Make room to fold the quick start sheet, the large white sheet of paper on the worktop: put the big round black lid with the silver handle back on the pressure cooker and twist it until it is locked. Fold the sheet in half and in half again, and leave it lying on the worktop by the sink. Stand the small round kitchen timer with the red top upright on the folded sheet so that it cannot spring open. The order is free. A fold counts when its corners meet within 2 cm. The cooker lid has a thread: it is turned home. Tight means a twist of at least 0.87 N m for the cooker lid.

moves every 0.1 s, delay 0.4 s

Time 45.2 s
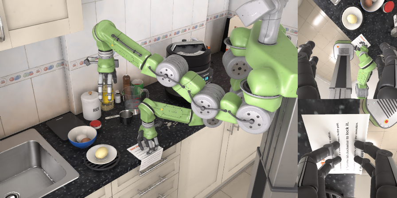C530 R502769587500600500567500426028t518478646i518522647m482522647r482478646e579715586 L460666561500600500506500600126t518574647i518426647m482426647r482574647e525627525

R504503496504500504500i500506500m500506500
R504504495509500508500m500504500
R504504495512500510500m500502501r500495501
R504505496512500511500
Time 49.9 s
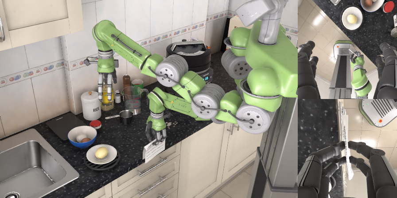C530 R512747577499600501567502426000t518492645i518507645m482509645r482493644e587708584 L460666561500600500506500600126t518574647i518426647m482426647r482574647e525627525

hold
R493510509495500495500t500511495i500484492m500482491r500516492e486496503
R484521518489500490500t500518490i500473484m500471483r500526485e470496507
R480525522487501489500t500521488i500469481m500467479r500530481e463498511
R480524523488500490500i500469480e461497514
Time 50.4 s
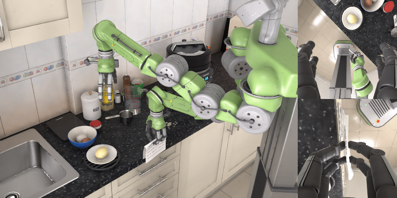C530 R512747576500600501567500426000t518492645i518508645m482509646r482493644e586707584 L460666561500600500506500600126t518574647i518426647m482426647r482574647e525627525

R481520522488500490500t500521488
R483516520488500490500
R484513519489500490500
R483511519489500491500
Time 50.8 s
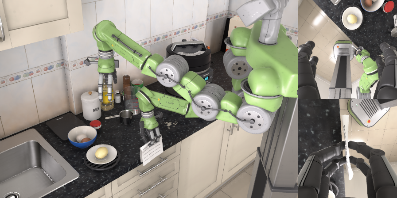C530 R505756584514598485565479427000t518493645i518508645m482509646r482494644e575706586 L460666561500600500506500600126t518574647i518426647m482426647r482574647e525627525

R482509520491501493500
R482507521494501495500
R483505519496500497500
R484504518497500498500
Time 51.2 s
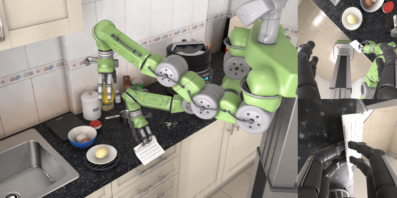C530 R498763592531590468560455433000t518493645i518508645m482509646r482494644e557701594 L460666561500600500506500600126t518574647i518426647m482426647r482574647e525627525

R489502513t500517490i500473484m500471483r500525485
R496499505502500502500t500504497i500490494m500488493r500508495
R501499500504500504500t500490501i500508501m500507500r500490502
R502498499505500505500t500486502i500515502m500513501r500484503
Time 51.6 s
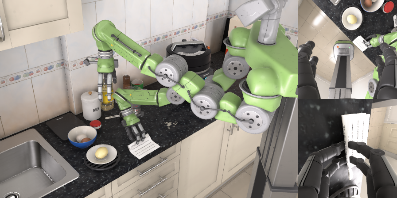C530 R490767601538583458555444439000t518493645i518508645m482509646r482494644e539694604 L460666561500600500506500600126t518574647i518426647m482426647r482574647e525627525

R502498499506500505500t500484503i500518503m500516502r500482503
R501498499507500506500t500492502i500511502m500511502r500488502
R501498499507500507500m500504500r500496500
R501498500508500507500t500498500
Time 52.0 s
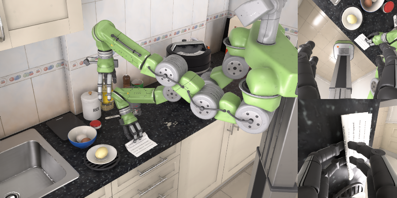C530 R487768604536585460557447437004t518489645i518508644m482510645r482491644e535692606 L460666561500600500506500600126t518574647i518426647m482426647r482574647e525627525

R501497499509500507500m500499500
R502496499510500508500
R503491498511500510500t500501500i500499500
R504483496512500511500t500501500
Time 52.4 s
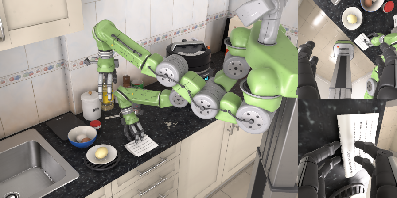C530 R487767605527591470561459432028t518478647i518522647m482523647r482477647e543697602 L460666561500600500506500600126t518574647i518426647m482426647r482574647e525627525

R504481496510497510500
R503485496507491506500
R502491497503487503500
R502496498501484502500
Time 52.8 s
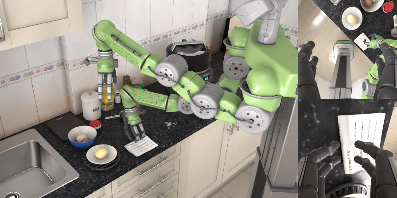C530 R487765605514598485565480427029t518478647i518522647m482522647r482478646e552704597 L460666561500600500506500600126t518574647i518426647m482426647r482574647e525627525

R502497498500483501500
R502496497500483501500
R503496497500483501500
R503496497500482501500
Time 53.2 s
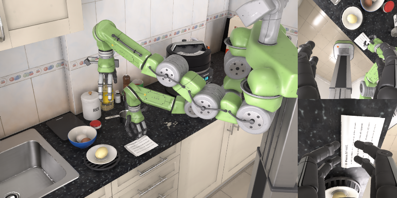C530 R487759604506600495577492436028t518478647i518522647m482522647r482478646e559705593 L460666561500600500506500600126t518574647i518426647m482426647r482574647e525627525

R503496497500482501500
R503496497500483501500
R503497498500483501500
R502497498500483501500
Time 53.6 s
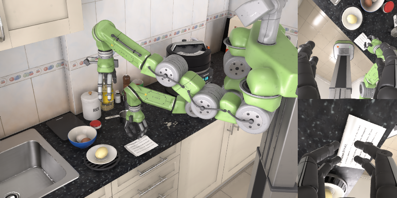C530 R488758604505600496591493459028t518478647i518522647m482522647r482478646e560704592 L460666561500600500506500600126t518574647i518426647m482426647r482574647e525627525

R502497497501483501500
R503496497501483501500
R503496497500483501500
R503496497500482501500
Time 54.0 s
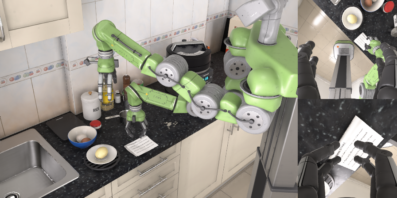C530 R489757603505600497599495485028t518478647i518522647m482522647r482478646e561703592 L460666561500600500506500600126t518574647i518426647m482426647r482574647e525627525

R503496497500482501500
R502496497500483501500
R503497497500483501500
R503497497500483501500
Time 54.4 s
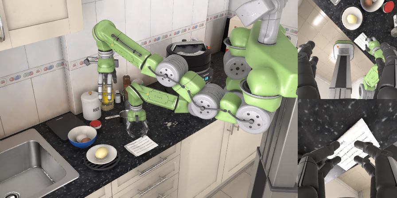C530 R489756602504600499599496511028t518478647i518522647m482522647r482478646e563702591 L460666561500600500506500600126t518574647i518426647m482426647r482574647e525627525

R503497497500483501500
R503496498500483501500
R503496498500483501500
R503496497500483501500
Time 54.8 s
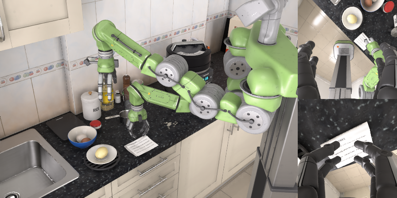C530 R490754601502600500593498537028t518478647i518522647m482522647r482478646e564701590 L460666561500600500506500600126t518574647i518426647m482426647r482574647e525627525

R502497497500487501500e502495499
hold
hold
hold
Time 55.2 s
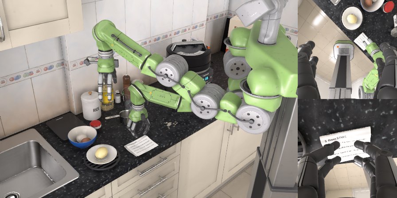C530 R491753601501600500580499560028t518478647i518522647m482522647r482478646e566701590 L460666561500600500506500600126t518574647i518426647m482426647r482574647e525627525

R500502499500500500500
R496517500500498500500
R492531500501497500500
R493529499501498501500
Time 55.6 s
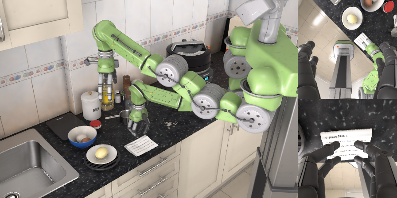C530 R491753600500600500574500567028t518478647i518522647m482522647r482478646e567699590 L460666561500600500506500600126t518574647i518426647m482426647r482574647e525627525

R497522499500499501500
R500517499
R501514499
R501507499
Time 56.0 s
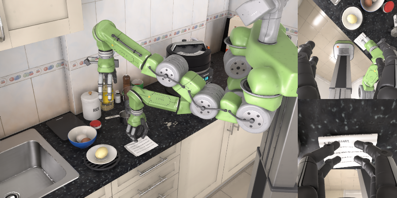C530 R488762600501600500573499569028t518478647i518522647m482522647r482478646e565702590 L460666561500600500506500600126t518574647i518426647m482426647r482574647e525627525

R501501499
hold
R501500499
hold
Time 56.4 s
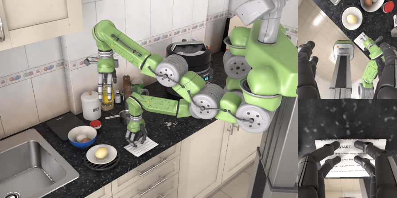C530 R487769601500600500572500569028t518478647i518522647m482522647r482478646e564705590 L460666561500600500506500600126t518574647i518426647m482426647r482574647e525627525

Ri500501500
R503500498500503500500
R505500495500511500500
R507500493500516500500
R508500493500517500500
R508500493500518500500m500501500
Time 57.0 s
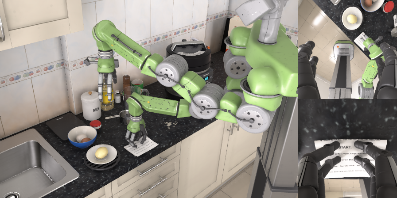C530 R487769601500600500572500569028t518478647i518522647m482522647r482478646e564705590 L460666561500600500506500600126t518574647i518426647m482426647r482574647e525627525

R508500493500518500500
R508500493500517500500
R507500493500517500500
R507500493500517500500
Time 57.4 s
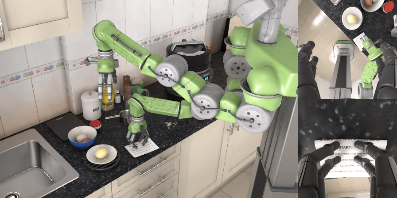C530 R490769598500600500585500553028t518478647i518522647m482522647r482478646e567706589 L460666561500600500506500600126t518574647i518426647m482426647r482574647e525627525

R507500493500517500500
R508500493500518500500
R508500493500518500500
R507500493500517500500
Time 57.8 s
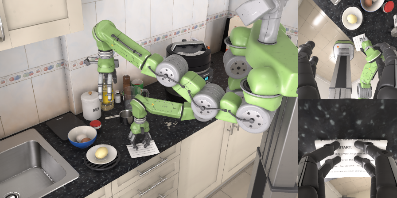C530 R493769596500600500596500528028t518478647i518522647m482522646r482478646e570708588 L460666561500600500506500600126t518574647i518426647m482426647r482574647e525627525

R507500493500517500500
R508500493500517500500
R508500493500517500500
R507500494500518500500
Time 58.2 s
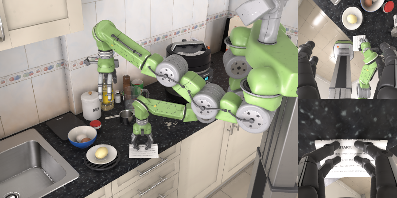C530 R495769593500600500600500502028t518478647i518522647m482522646r482478646e573710587 L460666561500600500506500600126t518574647i518426647m482426647r482574647e525627525

R507500494500518500500
R507500493500517500500i500501500
R507500493500517500500
R507500493500517500500
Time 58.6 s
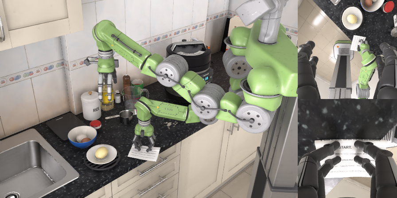C530 R498769590500600500597500476028t518478647i518522647m482522646r482478646e575711586 L460666561500600500506500600126t518574647i518426647m482426647r482574647e525627525

R508500493500517500500
R508500493500517500500
R507500493500517500500
R505500494500513500500
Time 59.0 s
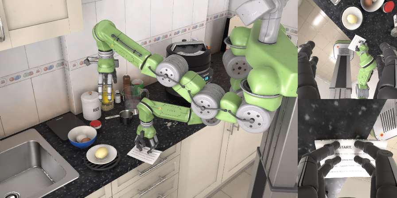C530 R501769588500600500587500450028t518478647i518522646m482522646r482478646e578713586 L460666561500600500506500600126t518574647i518426647m482426647r482574647e525627525

R503500497500506500500
Ri500500501
Ri500499500
Rr500500501
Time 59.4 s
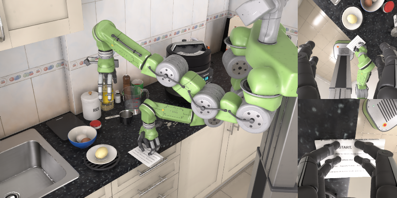C530 R504769585500600500571500429028t518478647i518522646m482522647r482478646e581714585 L460666561500600500506500600126t518574647i518426647m482426647r482574647e525627525

hold
R502501499503500503500
R503502498508500507500
R504503497512500510500
R504504496513500511500
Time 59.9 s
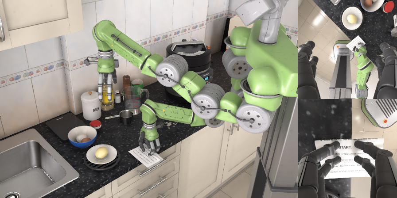C530 R504769585500600500567500426028t518478646i518522647m482522647r482478646e581715585 L460666561500600500506500600126t518574647i518426647m482426647r482574647e525627525

R503505497513500512500i500501500
R502505498513500512500
R502505498513500512500
R501505498513500511500
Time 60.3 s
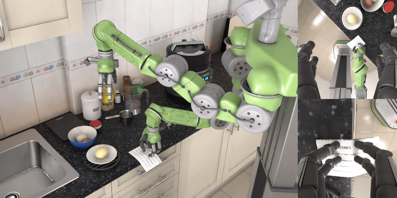C530 R505770584489598513566517427027t518478646i518521646m482522647r482478647e587717584 L460666561500600500506500600126t518574647i518426647m482426647r482574647e525627525

R501503499510500509500m500499500r500499500
hold
hold
hold
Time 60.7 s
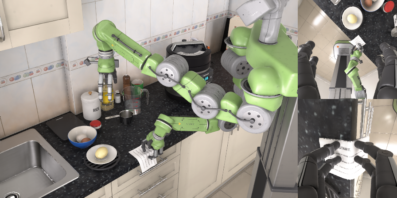C530 R505772584472591532560542432028t518478646i518522646m482522647r482478647e596720584 L460666561500600500506500600126t518574647i518426647m482426647r482574647e525627525

hold
hold
R500499499i500499500m500499500r500501500
Rt500506499i500492498m500492498r500509498
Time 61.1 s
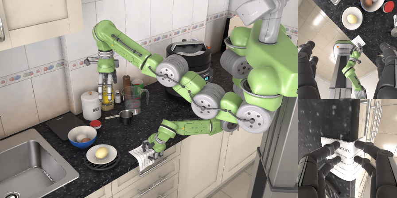C530 R505772584467587538558550435028t518478646i518522646m482522647r482478647e599721585 L460666561500600500506500600126t518574647i518426647m482426647r482574647e525627525

R501498499t500511497i500484495m500484495r500516495
Rt500514495i500480492m500480492r500521492
R502498499t500512495i500482493m500480492r500519492
R501499499t500503499i500490497m500488496r500510497
R500499500t500496502i500499501m500498500r500500501
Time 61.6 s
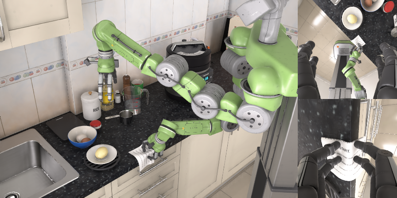C530 R505772584467587537558550435023t518481646i518520646m482520646r482480646e599721585 L460666561500600500506500600126t518574647i518426647m482426647r482574647e525627525

R500499500t500496503i500500501m500499501r500499502
R500499500t500499501i500498500m500497500r500501500
R501499499t500502500i500496499m500495499r500504499
R502498498t500504499i500493498m500492498r500506498
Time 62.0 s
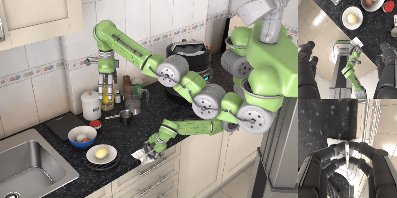C530 R506771583467587537558550435001t518492642i518509643m482510643r482493642e599721585 L460666560500600500506500600126t518574647i518426647m482426647r482574647e525627525

R502498498t500504499i500492498m500491498r500507498
R502498498t500505499i500492498m500490497r500508498
R502496498499500500500t500506498i500491496m500489495r500510496
R505487496495500495500t500507497i500489495m500487494r500512495
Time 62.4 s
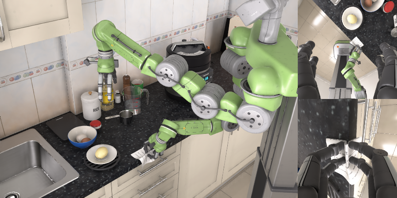C530 R506771583467587537558550435003t518490644i518510643m482510644r482492643e599721585 L460666561500600500506500600126t518574647i518426647m482426647r482574647e525627525

R507478493490500491500t500508497i500487495m500485494r500514494
R507479493488500489500t500509496i500487494m500485493
R505484494487500488500
R504487495487500488500i500486494m500484493r500515493
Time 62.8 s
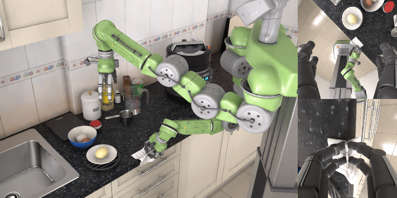C530 R507770582468588536558548435000t518492644i518508644m482508644r482493644e600720585 L460666561500600500506500600126t518574647i518426647m482426647r482574647e525627525

R504488495487500488500
R504488496487500488500
R504488496487500488500t500510496
R504488495487500488500i500486493m500484492
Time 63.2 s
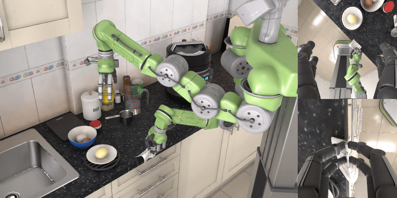C530 R510762579483597519564525428000t518492644i518507644m482508645r482493644e595717584 L460666561500600500506500600126t518574647i518426647m482426647r482574647e525627525

R504489496488500489500
R503493497493500494500
Ri500485493r500516493
hold
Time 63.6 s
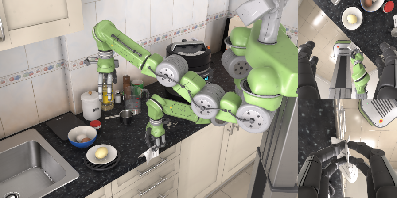C530 R511757577501600499567498425000t518492645i518507644m482508645r482492644e587712584 L460666561500600500506500600126t518574647i518426647m482426647r482574647e525627525

hold
R496507508495500495500t500517492i500476487m500475486r500524487
R491514516490500490500t500521488i500471481m500469480r500530481
R487516521488500489500t500521488i500470481m500468480r500531481
R485516523488500490500t500521488
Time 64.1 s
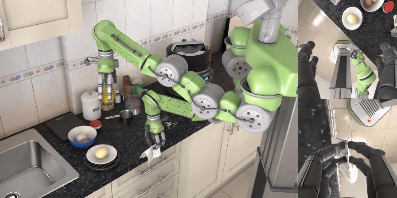C530 R512755576509599490566486426000t518492645i518507645m482508645r482493644e583708585 L460666561500600500506500600126t518574647i518426647m482426647r482574647e525627525

R484514526488500490500
R483513528489500490500t500521488
R482510528492500493500
R482507527494500496500
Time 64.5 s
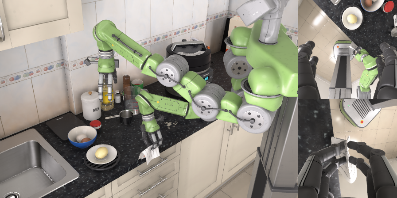C530 R509760581521595478564469429000t518492645i518508645m482508645r482493644e573706588 L460666561500600500506500600126t518574647i518426647m482426647r482574647e525627525

R484503524496500497500
R484501523
R484501523500501500500m500467479
R485501521499501500500m500468480r500530481
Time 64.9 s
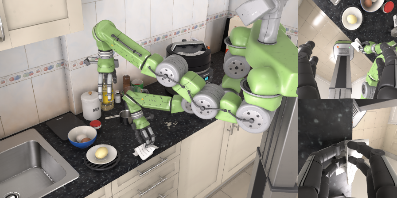C530 R501765593535586462557449436000t518492645i518508645m482509645r482493644e554701597 L460666561500600500506500600126t518574647i518426647m482426647r482574647e525627525

R491500513501500501500t500513492i500479488m500477487r500521488
R498499503503500503500t500498499i500498498m500497497r500501498
R502499499505500504500t500487502i500512502m500511501r500487502
R502498499506500505500t500486502i500516502m500514501r500484502
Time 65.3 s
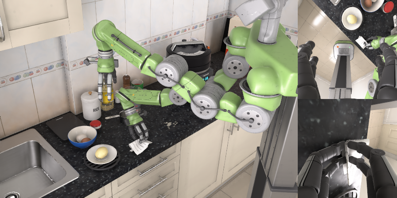C530 R494767604538582458555443439000t518492645i518508645m482509645r482493644e541695606 L460666561500600500506500600126t518574647i518426647m482426647r482574647e525627525

R501498499506500506500t500487502i500518503m500516502r500482503
R501498499507500506500t500495500i500510501m500509501r500492501
R501498499508500506500i500502501m500502501
R501498499508500507500t500499500i500499500m500499500r500501500
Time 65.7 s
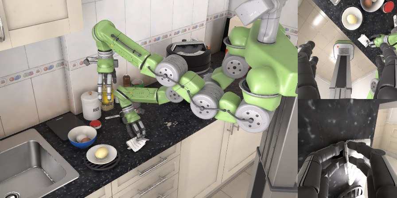C530 R491767608536585460556447437003t518489645i518508644m482509644r482492644e540694607 L460666561500600500506500600126t518574647i518426647m482426647r482574647e525627525

R501497499509500508500t500500501i500498500
R502496499509500508500
R502497499506500505500t500501500
R502499498502500502500
